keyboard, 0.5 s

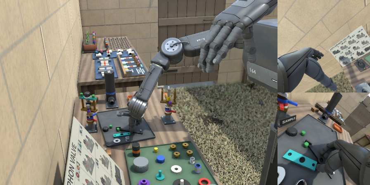R -52 653 1040, -12 99 0, -3 0 100, 30, tips 13 18 104, 20 61 105, 5 60 105, -8 34 55, -18 33 50. L 154 133 428, 0 100 0, 96 0 29, 81, tips 13 10 103, 18 -89 104, 3 -90 105, -11 -90 102, -24 -88 86. Base. Camera 1522, -1 40 91, 100 3 0

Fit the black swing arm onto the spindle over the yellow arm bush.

R> x10 thumb 0 5 0 index 0 -4 0 middle 0 -4 0
